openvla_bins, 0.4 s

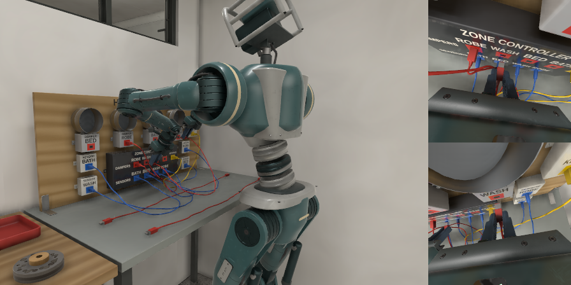R -157 -35 1438, -49 76 41, 55 -9 83, 14. L -289 92 1266, -49 76 42, 57 -9 82, 14. Base. Camera 1188, 2 -99 -13

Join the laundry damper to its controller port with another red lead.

126 128 130 128 128 128 0 127 127 129 128 128 128 0 128 128 128
